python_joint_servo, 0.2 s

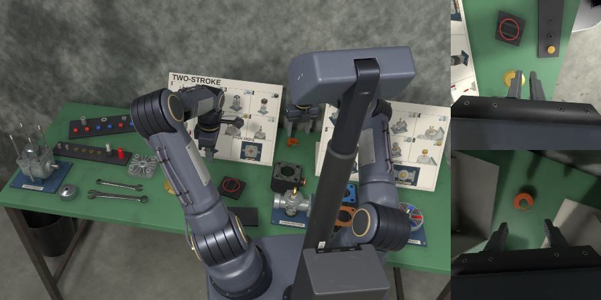R joints 2 67 20 47 -40 75 14, 656 -154 91, -1 0 -100, 11 -99 0, 64. L joints 8 21 20 105 -31 62 -78, 431 197 202, 0 0 -100, -96 27 0, 13. Torso joints 509. Base. Camera -546 266 1137, 73 -9 -68, -10 -99 2
right.servo_j([0.036, 1.173, 0.354, 0.814, -0.704, 1.305, 0.238])
right.gripper.move(0.064)
left.servo_j([0.133, 0.371, 0.348, 1.835, -0.533, 1.090, -1.362])
left.gripper.move(0.013)
torso.move(0.509)
base.move(0.000, 0.000, 0.000)

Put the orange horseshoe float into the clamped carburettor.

right.servo_j([0.033, 1.217, 0.350, 0.737, -0.705, 1.320, 0.207])
